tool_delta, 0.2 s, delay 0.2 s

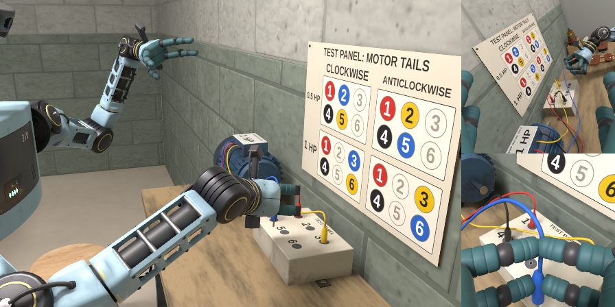R 93 337 760, 49 39 78, 87 -15 -47, 0, tips 19 -5 107, 19 6 108, -19 10 107, -19 -10 107. L -153 97 1141, 65 7 -76, -71 42 -57, 112, tips 19 66 131, 19 -66 131, -19 -66 131, -19 66 131. Base. Camera 1308, 0 30 95, 100 0 0

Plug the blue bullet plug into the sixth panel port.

R492541513483531516500t500511490i500483484m500484486r500516486 L500500500500500500500 B500500500
